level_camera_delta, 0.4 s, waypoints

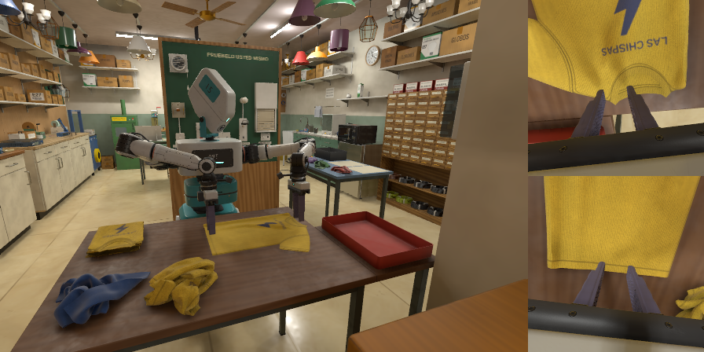R -210 459 969, 3 100 -8, 34 -9 -94, 40. L 159 460 1102, 3 100 -8, -33 9 94, 40. Base. Camera 1306, 0 24 97, 100 0 0

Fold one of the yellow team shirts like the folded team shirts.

R518504455509500503500 L516503454509500503500
